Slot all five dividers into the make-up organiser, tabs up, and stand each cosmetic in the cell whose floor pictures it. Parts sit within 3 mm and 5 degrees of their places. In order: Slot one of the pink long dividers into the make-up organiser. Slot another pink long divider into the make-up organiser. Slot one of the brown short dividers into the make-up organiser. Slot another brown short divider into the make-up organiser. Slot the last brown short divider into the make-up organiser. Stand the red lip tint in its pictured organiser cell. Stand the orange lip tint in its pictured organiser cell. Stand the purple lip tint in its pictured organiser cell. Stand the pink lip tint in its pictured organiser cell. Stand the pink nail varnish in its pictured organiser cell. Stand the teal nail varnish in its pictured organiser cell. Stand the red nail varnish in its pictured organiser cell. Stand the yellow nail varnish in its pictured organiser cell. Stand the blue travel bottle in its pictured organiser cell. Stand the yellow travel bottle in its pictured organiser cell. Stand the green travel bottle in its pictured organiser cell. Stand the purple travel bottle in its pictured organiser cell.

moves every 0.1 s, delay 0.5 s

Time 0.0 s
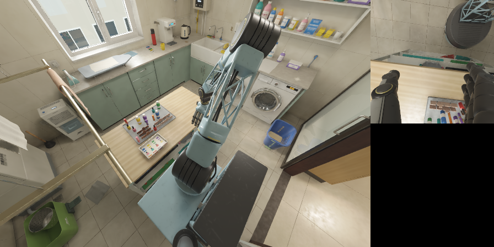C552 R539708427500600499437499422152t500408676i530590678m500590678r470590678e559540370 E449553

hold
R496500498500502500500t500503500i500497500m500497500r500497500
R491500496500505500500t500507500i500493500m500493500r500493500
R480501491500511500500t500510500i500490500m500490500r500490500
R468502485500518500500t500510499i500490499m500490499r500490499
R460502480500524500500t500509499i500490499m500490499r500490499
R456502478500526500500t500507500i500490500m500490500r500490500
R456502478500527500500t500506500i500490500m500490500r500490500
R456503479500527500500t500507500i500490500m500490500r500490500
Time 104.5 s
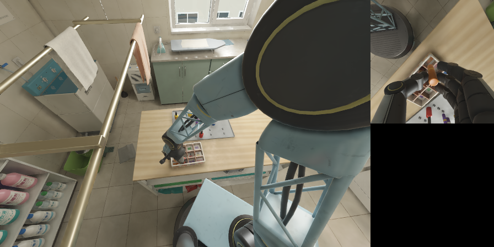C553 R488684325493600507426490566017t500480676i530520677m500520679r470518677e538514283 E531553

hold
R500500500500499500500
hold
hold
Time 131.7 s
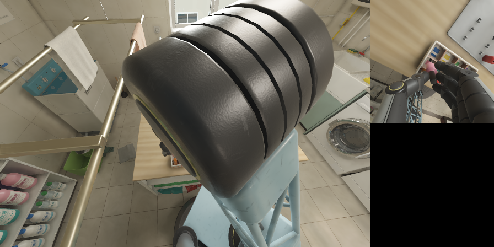C553 R485684335509599507578489562013t500482675i530514678m500518679r470512678e511519273 E531553

R500500500
hold
hold
R500504500
R500509499
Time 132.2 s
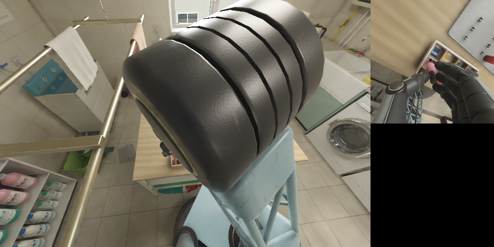C553 R485685335509599506578489562013t500482675i530514678m500518679r470512678e510520274 E531553

R500517500
R500523500
R500525500
R500522500
R501515500
R501509499
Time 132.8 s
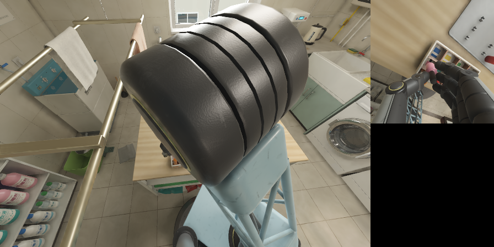C553 R485688335509599506578489562013t500482675i530514678m500518679r470512678e509521275 E531553

R500505499
R500503499t500502500
Rt500501500m500499500
Rt500499500m500501500
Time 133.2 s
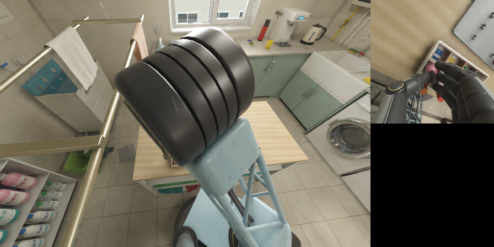C553 R485697335509599506578489562013t500482675i530514678m500518679r470512678e504526280 E531553

Ri500501500r500501500
R500501500t500499500i500502500m500501500r500502500
Rt500498500m500501500
Rt500496500i500504500m500503500r500504500
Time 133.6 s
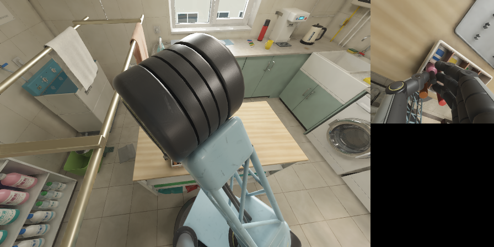C553 R485699335509599506578489562013t500482676i530514678m500517678r470512678e503528282 E531553

Ri500504500m500504500r500504500
Ri500504500m500502500r500507500
Rt500499500i500503500
Rm500499499
hold
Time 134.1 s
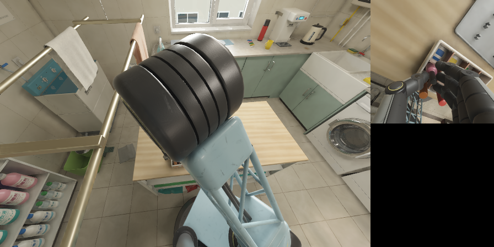C553 R485699335509599506578489562015t500480676i530515678m500519679r470513678e502528282 E531553

hold
R500493500
R501486500t500498500i500502500m500502500r500501500
R501474501
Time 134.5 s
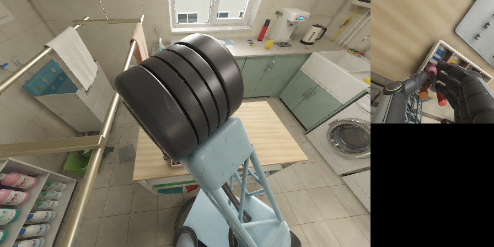C553 R485699335509599506578489562022t500477676i530519678m500522679r470519678e502528282 E531553

R504465504r500501500
R512463516
R523467529500501499500
R534477544500502499500
R541485553500503500500
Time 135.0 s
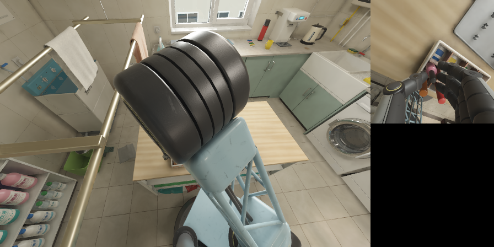C553 R485697335509599506578489562021t500477676i530521678m500521678r470521678e504526280 E531553

R546493558500503500500
R546498559500503500500
R545500558500503500500
R545500559500503500500
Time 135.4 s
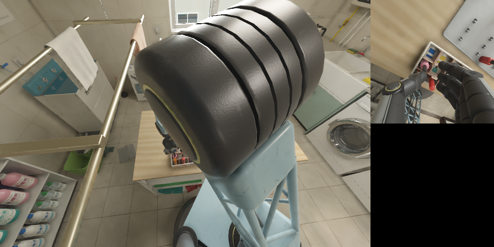C553 R488685340508599507578489562024t500475676i530522678m500523678r470522678e513520277 E531553

R546499559500503500500
R545500559501504501500
R545500558501504501500
R546501558501504500500
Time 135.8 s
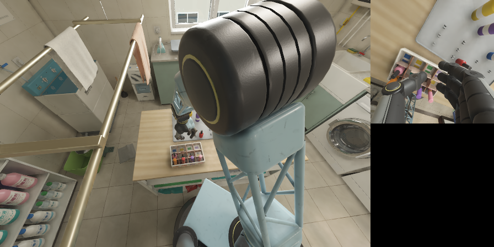C553 R507679364509599506580490559024t500475676i530522678m500523678r470522678e520521288 E531553

R546501558500503500500
R545502558500503500500
R545503558501503500500
R544505556501503500500
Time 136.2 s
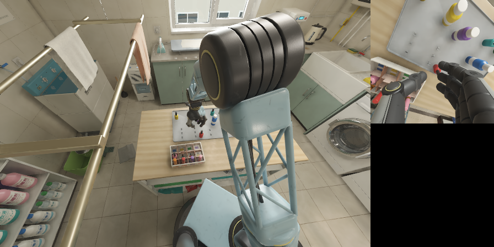C553 R522679385509600504583490555024t500475676i530522678m500523678r470522678e528528303 E531553

R539507551
R534509544501501500500
R526512534
R519515524
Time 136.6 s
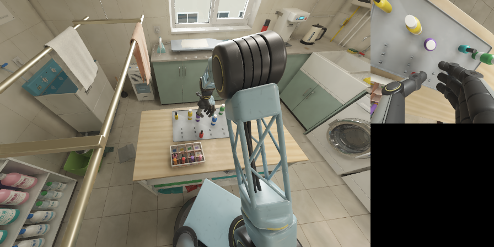C553 R543680411508600503586491551024t500475676i530522678m500523678r470522678e536538318 E531553

R510515513
R503512504
R499506500
hold
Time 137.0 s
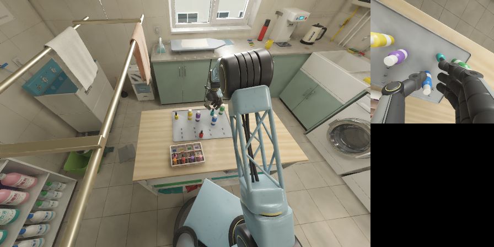C553 R559682432508600503587492548024t500475676i530523678m500523678r470522678e544551332 E531553

hold
hold
hold
hold
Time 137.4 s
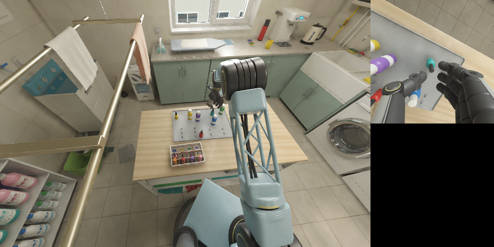C553 R564688439508600504587492548024t500475676i530523678m500523678r470522678e547559338 E531553

R500506501
R500514502
R500522501
R500525501t500502500i500499500m500499500r500498500
R500519500t500505500i500496500m500495500r500495500
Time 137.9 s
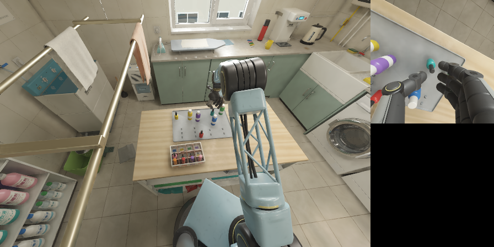C553 R564689439508600504587491548024t500475676i530523678m500523678r470522678e547559338 E531553

R500513500t500505500
R500506500t500505500i500495500m500495500r500495500
Rt500505500i500495500m500495500r500495500
Rt500505500i500495500m500495500
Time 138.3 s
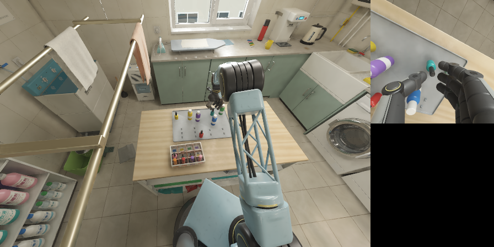C553 R564692440508600504587491548024t500475676i530523678m500523678r470522678e547562340 E531553

Rt500502500i500501500m500499500r500500499
Rt500502499i500501500m500499499r500500499
Rt500502498
Rt500505498i500498499m500495498r500498500
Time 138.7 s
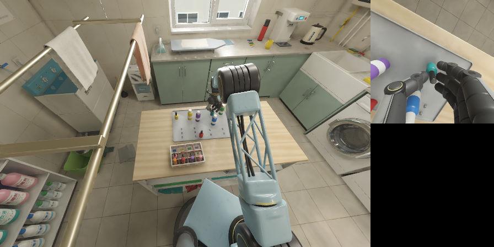C553 R563700440508600504587491548015t500480676i530519678m500518678r470517678e547565342 E531553

R501496499t500504499m500495499
R501491499i500498500
R501480500
R500468500
R497459496e495477485
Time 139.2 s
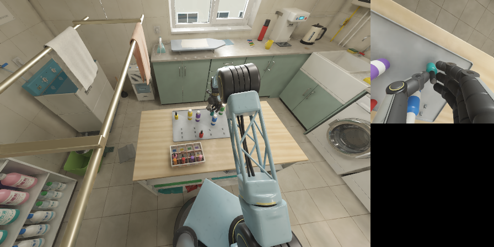C553 R563700440508600504587491548013t500482676i530516678m500518678r470515677e547565342 E531553

R493457488
R484463475
R474471460500498500500
R466481447500497500500
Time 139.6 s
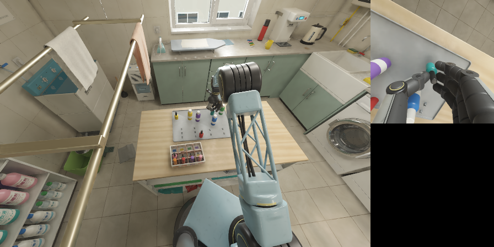C553 R564698439508600504587491548012t500482676i530515677m500518679r470513677e547563341 E531553

R462489441500497500500
R461496439499497500500
R460499439499497499500
R460499438499496499500
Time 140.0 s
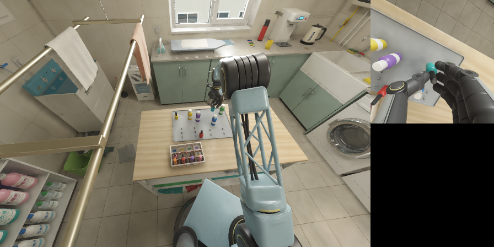C553 R561681435508600505587491548012t500482676i530514678m500518679r470513677e545552333 E531553

R460500438499496500500
R461500438499496500500
R461500439499497500500
R459499439500497500500
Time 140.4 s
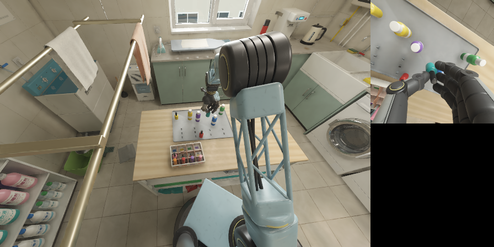C553 R549675416508600506586490551012t500482676i530514678m500518679r470513677e538536317 E531553

R460500439499496500500
R461501438499496500500
R461502439499497500500
R463504443500498500500
